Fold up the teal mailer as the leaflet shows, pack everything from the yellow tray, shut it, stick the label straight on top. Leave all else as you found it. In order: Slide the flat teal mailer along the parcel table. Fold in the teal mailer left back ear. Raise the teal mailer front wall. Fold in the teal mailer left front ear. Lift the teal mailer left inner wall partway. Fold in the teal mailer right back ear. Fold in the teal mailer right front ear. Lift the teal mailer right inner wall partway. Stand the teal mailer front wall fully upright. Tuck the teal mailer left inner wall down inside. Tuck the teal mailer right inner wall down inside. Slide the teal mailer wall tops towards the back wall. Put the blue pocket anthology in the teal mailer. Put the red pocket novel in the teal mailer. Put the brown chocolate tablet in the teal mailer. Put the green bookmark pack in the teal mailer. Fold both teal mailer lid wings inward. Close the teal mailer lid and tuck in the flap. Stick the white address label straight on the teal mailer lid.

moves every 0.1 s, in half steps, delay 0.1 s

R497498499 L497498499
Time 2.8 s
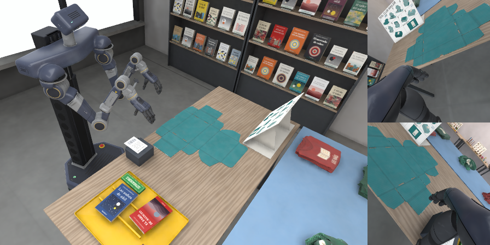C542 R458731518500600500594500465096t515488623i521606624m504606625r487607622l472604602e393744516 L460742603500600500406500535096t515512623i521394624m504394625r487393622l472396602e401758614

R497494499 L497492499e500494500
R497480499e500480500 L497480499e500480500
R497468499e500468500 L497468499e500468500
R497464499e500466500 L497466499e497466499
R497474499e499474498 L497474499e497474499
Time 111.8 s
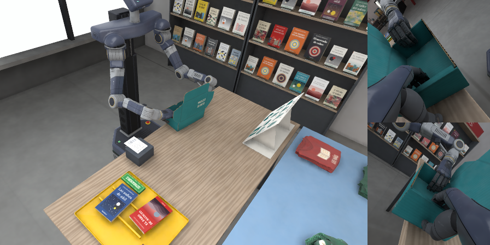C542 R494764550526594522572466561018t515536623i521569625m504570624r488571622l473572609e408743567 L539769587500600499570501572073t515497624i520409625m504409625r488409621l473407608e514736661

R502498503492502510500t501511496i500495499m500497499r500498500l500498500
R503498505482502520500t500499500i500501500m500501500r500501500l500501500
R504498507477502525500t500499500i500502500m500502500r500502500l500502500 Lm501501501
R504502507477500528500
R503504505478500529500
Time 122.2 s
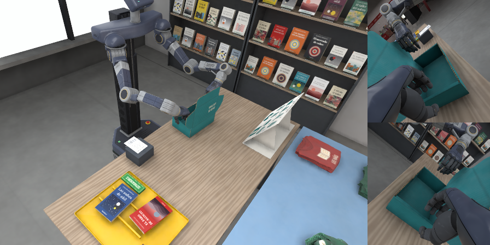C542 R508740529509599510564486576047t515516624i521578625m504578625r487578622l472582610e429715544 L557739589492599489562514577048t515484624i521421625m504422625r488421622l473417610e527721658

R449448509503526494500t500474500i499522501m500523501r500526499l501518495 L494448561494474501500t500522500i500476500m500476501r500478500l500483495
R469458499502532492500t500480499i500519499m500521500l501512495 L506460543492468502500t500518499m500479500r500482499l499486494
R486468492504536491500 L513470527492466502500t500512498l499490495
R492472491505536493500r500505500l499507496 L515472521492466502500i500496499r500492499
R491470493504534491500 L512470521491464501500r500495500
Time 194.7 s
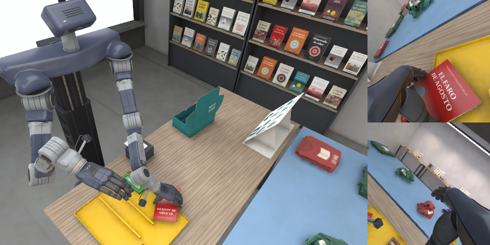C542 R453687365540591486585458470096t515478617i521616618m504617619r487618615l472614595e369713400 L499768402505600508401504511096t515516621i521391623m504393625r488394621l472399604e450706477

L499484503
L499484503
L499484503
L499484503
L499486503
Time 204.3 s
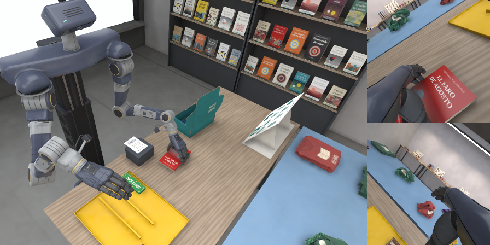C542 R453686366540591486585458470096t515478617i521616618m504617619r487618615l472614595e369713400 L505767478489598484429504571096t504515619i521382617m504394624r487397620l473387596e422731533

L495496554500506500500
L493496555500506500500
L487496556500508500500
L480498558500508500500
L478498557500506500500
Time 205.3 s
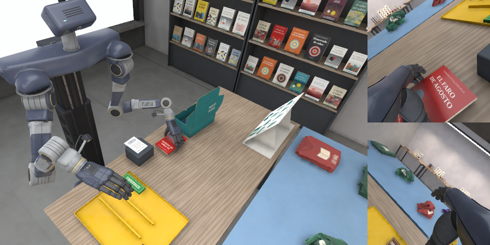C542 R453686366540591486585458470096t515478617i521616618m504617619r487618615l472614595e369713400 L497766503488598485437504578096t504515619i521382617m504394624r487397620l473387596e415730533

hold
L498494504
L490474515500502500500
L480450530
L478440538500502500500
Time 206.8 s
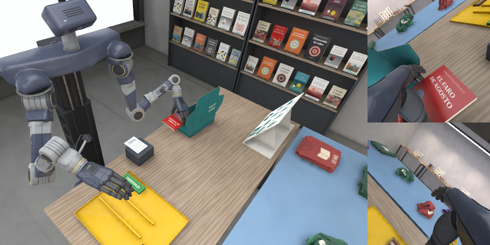C542 R453686366540591486585458470096t515478617i521616618m504617619r487618615l472614595e369713400 L509745535487598486439503579096t504515619i521382617m504394624r487397620l472386595e449729526

L561498561e569478534
L560500562
L558500556
L553502548
L546506536
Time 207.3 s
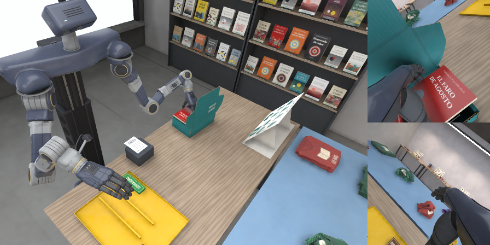C542 R453686366540591486585458470096t515478617i521616618m504617619r487618615l472614595e369713400 L526746551486598486439503579096t504515619i521382617m504394624r487397620l472386595e466722535

L537516527
L528528521
L514544513
L504556502
L497560499
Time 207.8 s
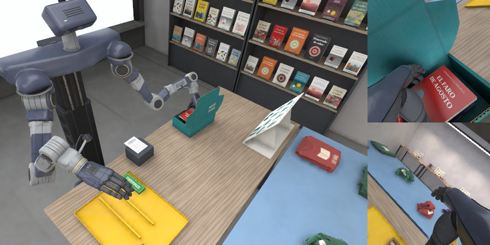C542 R453686366540591486586458470096t515478617i521616618m504617619r487618615l472614595e369713400 L533756555486598486439503579096t504515619i521382617m504394624r487397620l472386595e469719539

L497554499
L497542499
L497526499
L498512501
hold
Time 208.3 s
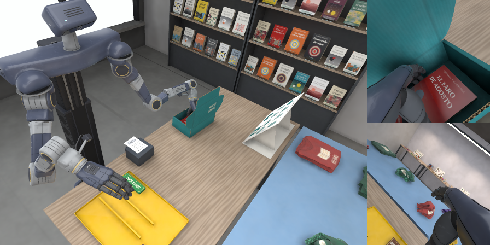C542 R453686366540591486586458470096t515478617i521616618m504617619r487618615l472614595e369713400 L533766555487598486439503579096t504515619i521382617m504394624r487397620l472386595e467721539

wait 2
Lt497505498m500494500r500495500
Lt498508497m500493500
Lt499510496m500492499
Lm500497500r500496500
Lt500503499m500502501r500498500
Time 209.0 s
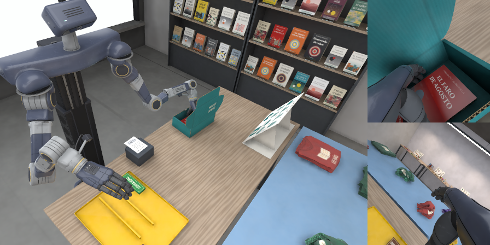C542 R453686366540591486586458470096t515478617i521616618m504617619r487618615l472614595e369713400 L533766555487598486439503579096t502522617i521382617m504387624r487392621l472386595e468721539

Lm500504501
Lt500499500r500501500
Lt500501499
hold
hold
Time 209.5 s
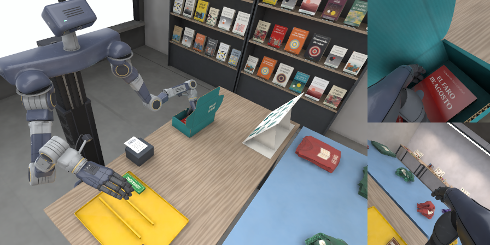C542 R453686366540591486585458470096t515478617i521616618m504617619r487618615l472614595e369713400 L533766555487598486439503579096t502522617i521382617m504390625r487391621l472386595e467721539

hold
L499476498
L499452498
L499428498
L494416497501502497500t500500501
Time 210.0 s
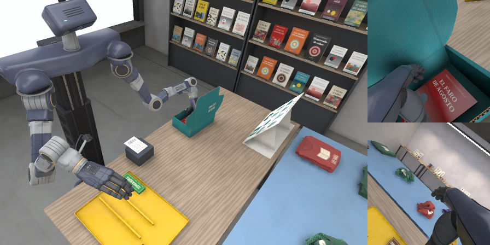C542 R453686366540591486586458470096t515478617i521616618m504617619r487618615l472614595e369713400 L533757555487598486439503579096t503522617i521382617m504390625r487391621l472386595e469720539

L474426492505504485500
L453446483508504474500t500501500
L440458477510506469500
L443468478511506471500r500500501
L464482486508504482500
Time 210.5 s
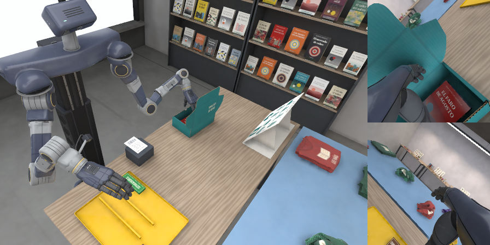C542 R453686366540591486586458470096t515478617i521616618m504617619r487618615l472614595e369713400 L523742551509599495444510582096t503521618i521382617m504390625r487391621l472386595e457726533

hold
Lr500501500
hold
hold
hold
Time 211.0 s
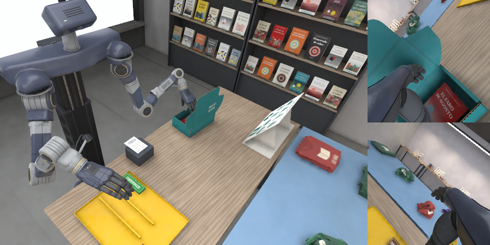C542 R454686366540591486586458470096t515478617i521616618m504617619r487618615l472614595e369713400 L522742550511599496445510583096t503522618i521382617m504390625r487392621l472386595e455727532

R503516494500504504500t500508505i500492505m500491505r500491505l500492506 L468498473498504497500t512484507i500509506m500511501r500510500l500508506
R513532486501508509500t500511506i500489507m500487506r500487506l500489508 L439496443498506492500t512480507i500512508m500515501r500513500l500511508
R517538481502510511500i500488506m500487505r500487505 L427496431498508489500i500514507r500512500l500511507
R517538481502510511500t500512504i500487504m500488502r500489502l500489506 L429494430497508490500t503495501i500516504m500512500r500512500l500511506
R515538482501510509500t500511502i500489502m500488501r500488501l500491505 L430496432496508493500t501502500i500512502m500511500r500506500l500510505
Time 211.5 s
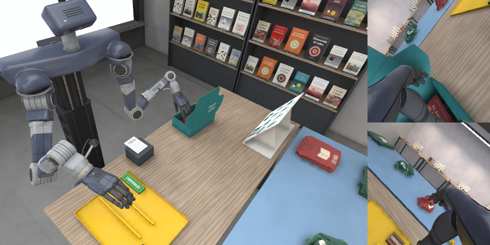C542 R457694362532594485586465464096t515489623i521603625m504602625r487603621l472602604e371713400 L508741537518598494450515585085t515503624i521399626m504406626r487407621l473401605e435731528

R517538485501508509500t500509501i500489500m500488500r500488500l500492504 L432496431496508493500t501509498i500511500m500505500r500505500l500511504
R517536485500508512500i500490500m500490500r500489500l500492503 L437496428496510493500t500513496i500509499m500504500r500503500l500505502
R518536483499510510500t500508500i500496500m500496500r500495500l500496502 L442494425496514493500t500502500i500504500m500503500l500504501
R518538483501510509500t500504500i500496500m500497500r500497500l500497501 L448494419495518496500t500482504i500507500m500506499
R516538484502510511500t500504500i500498500 L456494417495520499500t500495502i500503500m500500499
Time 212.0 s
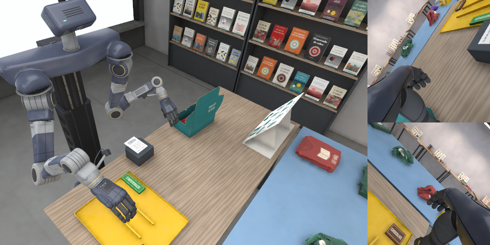C542 R461705357521596483586474456072t515503625i521590626m504589626r488589622l472591609e374713400 L492739516522597489461520590079t515508624i521412626m504416625r487413621l473412609e408729529

R518536483500510512500t500503500 L464492415496522500500t500495501m500498500
R518538483499510510500t500506500i500498500m500498499 L470492413497524502500t500495499
R518538483501508509500t500502500i500499500m500499500 L474490411497526502500t500490500
R518536483501510509500t500504500i500497500m500499500 L475490410495526503500t500491499
R518536483500510512500t500499500i500501500m500501500 L474492411498528504500t500495501i500505500m500503500
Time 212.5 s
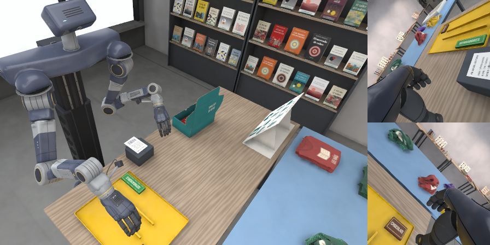C542 R466716351510598483584482448065t515507625i521586626m504587625r488588622l472590609e378711400 L483737491517597481482522596065t515495625i521415625m504414625r487413621l473412609e406728535

R516538484500510512500 L472494412499528503500t501481499i500512499m500507499
R516536484501508509500 L467500413500530504500t500498500i500501500m500501500
R516536484501508509500 L464506415502534503500t500489498i500502500m500501500
R516538484501510509500 L460512419505534501500t499509499i500492500m500496500
R514540485501508509500 L458516425510534501500m500497500
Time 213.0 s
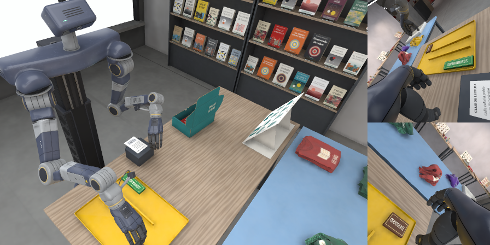C542 R470727346498599484580492441067t515506625i521588626m504588625r488588622l472590609e384708399 L474738467508598480511519598051t515484624i521419625m504417625r487413621l473412609e418731535

R512540488500506507500e513490495 L459518429510534501500t500508500
R509542492499506505500 L456520433510534501500
R506544494499504503500 L457520435513534502500
R502544496499502503500 L457520435513534502500
R502544499 L456522433510534501500
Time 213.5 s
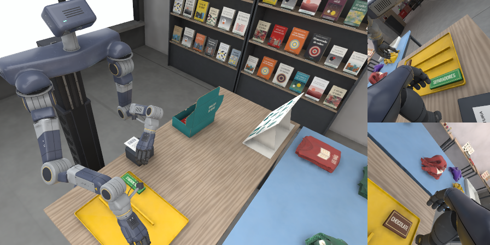C542 R472739343492598484578496437067t515506625i521588626m504588625r488588622l472590609e386707399 L462744448502600491542507591062t515492624i521415625m504414625r487413621l473412609e434732528

R501544502 L456522433510534501500
R499546503 L457520435512534500500
R498542501 L459518438510532501500
R497526502 L473510462505520501500
hold
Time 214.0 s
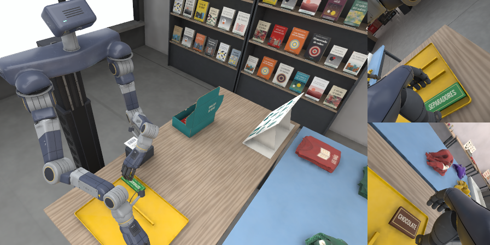C542 R473750343492598484578496437067t515506625i521588626m504588625r488588622l472590609e386710402 L452750432500600501565499576062t515492624i521415625m504414625r487413621l473412609e446728515

hold
hold
hold
hold
R502498499 L500500500
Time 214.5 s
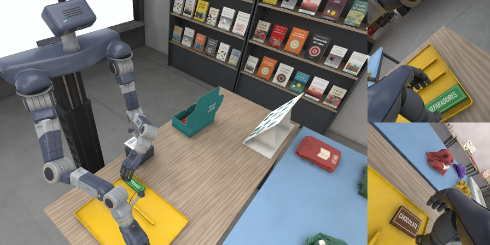C542 R473750343492598484578496437067t515506625i521588626m504588625r488588622l472590609e386710402 L451749432500600500565500576062t515492624i521415625m504414625r487413621l473412609e446728515

L500500500
L501500502
hold
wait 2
R499532505500502500500 L491532493500498500500t500505500i500495500m500495500r500495500l500496499
R497562506 L485562486
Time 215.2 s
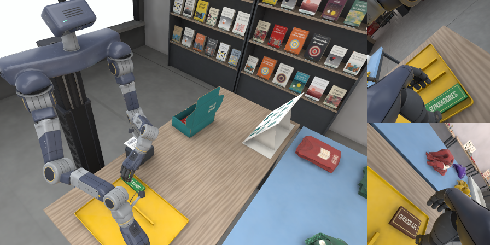C542 R473751343492598484577496437067t515506625i521588625m504588625r488588622l472590609e386710402 L452750432500600500565500576063t515492624i521414625m504414625r487413621l473412609e445728515

R495564507 L486568487500498500500l500496499
R497548506 L490556492499498498500t500502500
R498536504 L494542497
R499528503 L496532500
R499526503 L497526499
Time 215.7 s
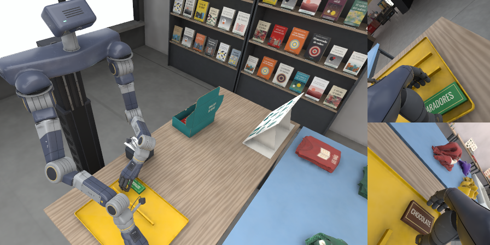C542 R472765344492598484577496436067t515506625i521588625m504588625r488588622l472590609e386712405 L449766429500600500564500577072t515497624i521410625m504409625r487409621l472407608e443729518

R499526503 L497518499
L497510499
R497506502
hold
hold
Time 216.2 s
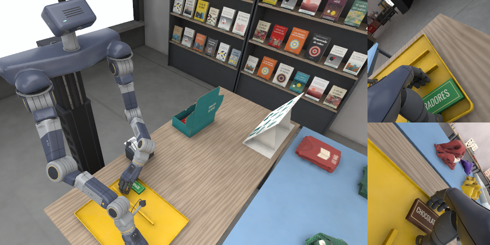C542 R473769344492598484577496436067t514505624i521588625m504588625r488588622l472590609e387712405 L449769429500600500564500577072t515497624i521410625m504410625r487409621l472407608e443729518

R493506504t501508500i500492500m500492500r500492500l500491500 Lt500491500i500510500m500508500r500509500l500508501
R491504505t501511500i500488500m500488500r500488500l500487500 Lt500487500i500513500m500512500r500512500l500511501
R491504505t501511500i500489500m500488500r500488500l500488500 Lt500487500i500513500m500512500r500512500l500512501
Rt501511500i500488500m500488500r500488500l500490500 Lt500489500i500512500m500512500r500512500l500512500
Rt501511500i500495500m500495500r500495500l500494500 Lt500490500i500512500m500512500r500512500l500513500
Rt501505500i500498500m500500499r500497500l500497500 Lt500495500i500504500m500511500r500511500l500510500
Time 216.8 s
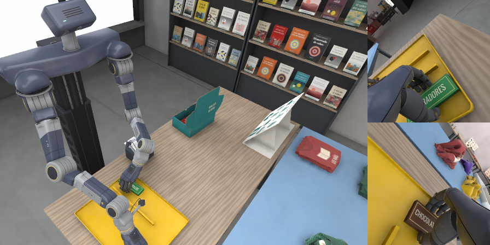C542 R472769345492598484577496436048t514511625i521575626m504575626r488572622l472574609e386713406 L448769429500600500564500577043t515484624i521425625m504425625r487425622l473424609e443729518

Rt502517498i500494498m500498499r500499500 Lt501493499i500504499m500499500r500502500l500501500
Rt503527495i499488497m500494498 Lt501480496i500508498m501499499
Rt503530494i499486497m500493498 Lt502470492i499513497m501501498r500498500
Rt503531493i499483496m500490498r500497500l500499500 Lt502473493m500504498r500503499
Ri500482496r500495500l500497500 Lt502472493i499518496m500509498r501505499l500504500
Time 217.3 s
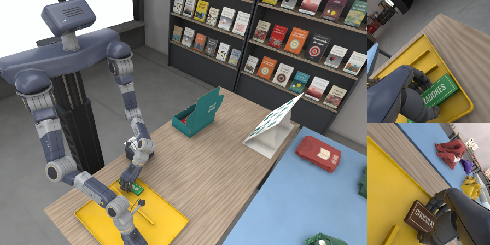C542 R472769345492598484577496436047t514514624i521575625m504575625r487572622l472572609e386713406 L449769429500600500564500577040t515481624i521426625m504426625r487427622l473428609e443729518

Li500519496
Ll500503500
R498502501 L501498502r500504499
R498490501 L501486502
R498476501 L502472499
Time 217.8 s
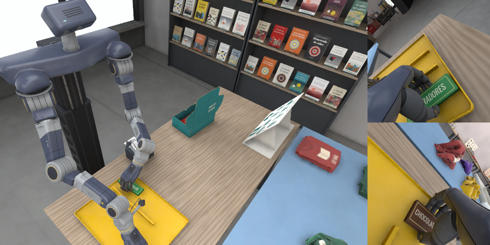C542 R472769345492598484577496436046t515513624i521574625m504575625r487570622l472570609e386713406 L449769429500600500564500577039t516481624i521427626m504427625r488429622l473431609e443729517

R499464503t501531493r501494498 L502464499
R498460504e496492489 L500464500
R498460504 L500462500
R498464501 L500466500
R501478502t500531493r500496499 L501480502
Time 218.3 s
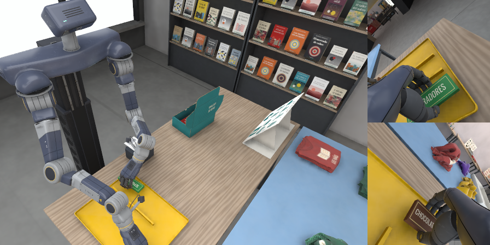C542 R472760345492598484577496436046t515513624i521574625m504574625r488570622l472570609e385712404 L449760428500600500564500577039t516481624i521427626m504428625r487429622l473431609e445729515

hold
R499498503 L499498503
hold
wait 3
R498498504
hold
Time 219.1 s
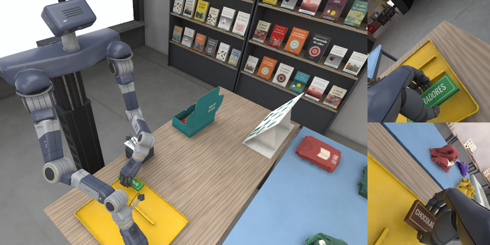C542 R472758345492598484577496436046t515513624i521574625m504574625r487570622l472570609e385712404 L449758428500600500564500577039t516481624i521427626m504428625r487429622l473431609e445728515

L498498504t501471492m500507498
hold
Rt499531493
R499482503 L499476503
R499452503 L502436503500498500500
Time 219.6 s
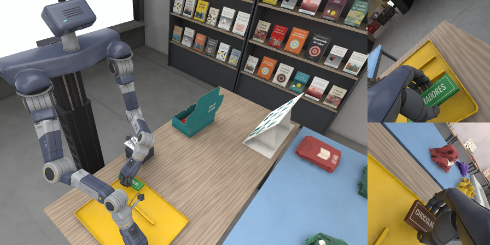C542 R471758345492598484577496436046t514513624i521574625m504575626r487570622l472570609e384712404 L449758428500600500564500577039t516481624i521427626m504428625r487429622l473431609e445728515

R495434507500498500500 L507418512498488501500
R487434517502496499500 L514428524498476501500
R476442530502496499500 L522450534498466501500
R464454542503494498500 L526466536497462499500
R459468549503490498500 L524476537497462499500
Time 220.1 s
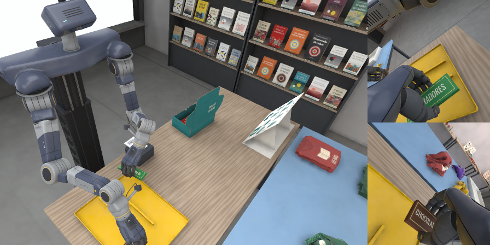C542 R468743349493599485579496438046t514513624i521574625m504575626r487571622l472569609e380714404 L453741433500600498547501588039t515481624i521427626m504428625r487429622l473431609e444729517

R456476551503490498500 L523480535498464501500
R455480554505490497500 L526482536498464501500
R455480554505490497500e464524526 L526482536499464498500
R455480554505490497500e464522526 L526482536499462498500
R455482554505490497500 L524482537497462499500
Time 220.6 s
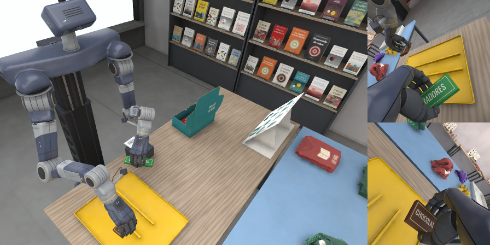C542 R456736363498599487584495446046t514513624i521574625m504575626r487571622l472569609e370721412 L460735443501600497514503599039t515481624i521427626m504428625r487429622l473431609e437731524

R455482554505490497500 L523482535497464499500
R455482554503490498500 L523482535498464501500
R455480554503488498500 L526482536498462501500
R455480554505488497500 L526482536499462498500
R457482553505490497500 L525480534499464498500
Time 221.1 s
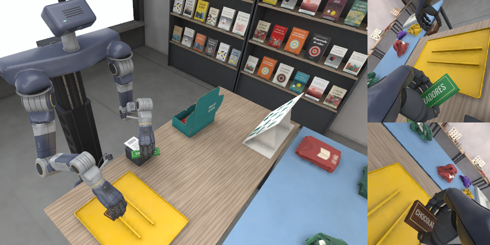C542 R444731378503600491589493454046t514513624i521574625m504575626r487571622l472569609e363727423 L467731452502600495478506597039t515481624i521427626m504428625r487429622l473431609e432732529

R457482553505490497500 L523482535497464499500
R455482554505490497500 L524482537497462499500
R455480554503490498500 L524482537498462501500t500471492
R454480552503490498500 L523482535498464501500
R454482552505490497500 L525480534499464498500
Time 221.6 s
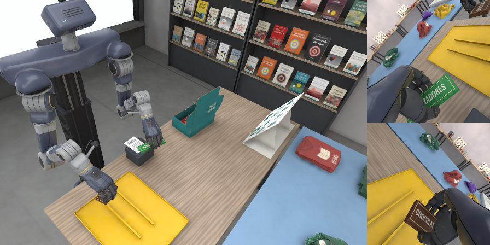C542 R433726392507600494592492463046t514513624i521574625m504575626r487571622l472569609e360731436 L474726461504600494446507584039t515481624i521427626m504428625r487429622l473431609e429732531

R466486541503492498500m501490497r501494498 L519484528499472498500
R484494521503496501500 L508492514500486500500
hold
R500500500
hold
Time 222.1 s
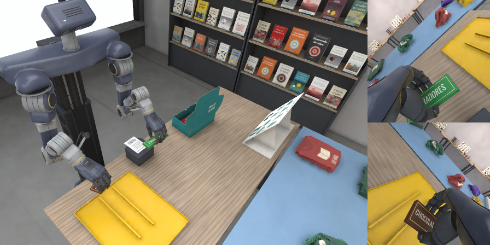C542 R427724399508600497594492467046t514513624i521574625m504575626r488571622l472569609e359731441 L478723466505600494432508573039t515481624i521427626m504427625r487429622l473431609e430732531

hold
hold
hold
hold
Le504500507
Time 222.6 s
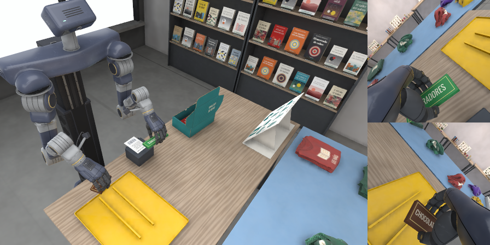C542 R427724399508600497594492467046t514513624i521574625m504575626r488571622l472569609e360731441 L478723466505600494433508573039t515481624i521427626m504427625r487429622l473431609e430732531

hold
Le507500508
hold
Le509500507
hold
